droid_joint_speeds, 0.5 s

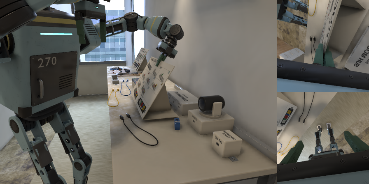R joints 114 18 -65 105 -73 114 -87, 362 -50 405, 0 0 -100, 0 -100 0, 110. L joints -49 134 45 69 141 -94 -45, 476 373 254, -39 -34 -86, 70 49 -51, 3. Torso joints 489. Base. Camera 786 -583 417, -40 86 -31, 91 41 -1

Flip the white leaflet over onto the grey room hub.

[0.00, 0.00, 0.00, 0.00, 0.00, 0.00, 0.00, 0.00, 0.14, -0.01, 0.02, 0.00, 0.04, -0.14, 0.09, 1.00, 0.000, 0.000, 0.000, 0.000]
